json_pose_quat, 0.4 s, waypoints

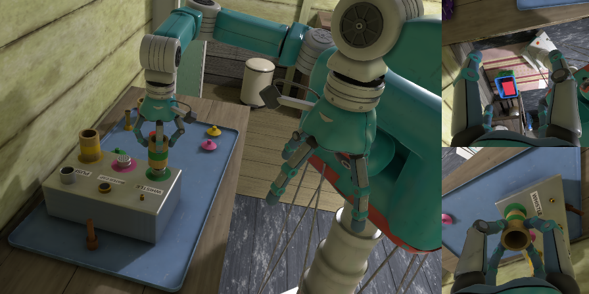R 472 -252 198, 0 -1 -100, 95 -31 0, 40, tips 0 -25 123, 26 0 123, 0 28 123, -27 0 123. L 391 154 383, -1 0 -100, 0 -100 0, 126, tips 0 73 123, 73 0 123, 0 -73 123, -73 0 123. Base. Camera 701 406 679, -42 -71 -57, -89 44 12
{"right": {"position": [0.472, -0.252, 0.198], "rotation": [0.001, 0.809, 0.587, -0.004], "gripper": 0.040, "thumb": [0.000, -0.025, 0.123], "index": [0.026, 0.000, 0.123], "middle": [0.000, 0.028, 0.123], "ring": [-0.027, 0.000, 0.123]}, "left": {"position": [0.391, 0.154, 0.383], "rotation": [0.000, 1.000, -0.002, -0.003], "gripper": 0.126, "thumb": [0.000, 0.073, 0.123], "index": [0.073, 0.000, 0.123], "middle": [0.000, -0.073, 0.123], "ring": [-0.073, 0.000, 0.123]}, "base": [0.000, 0.000, 0.000]}

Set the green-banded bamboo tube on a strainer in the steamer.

{"right": {"position": [0.469, -0.253, 0.190], "rotation": [0.003, 0.810, 0.586, -0.004], "gripper": 0.026, "thumb": [0.000, -0.014, 0.119], "index": [0.011, 0.000, 0.116], "middle": [0.000, 0.013, 0.117], "ring": [-0.011, 0.000, 0.117]}, "left": {"position": [0.391, 0.153, 0.382], "rotation": [0.000, 1.000, 0.000, -0.001]}, "base": [0.001, 0.000, 0.000]}
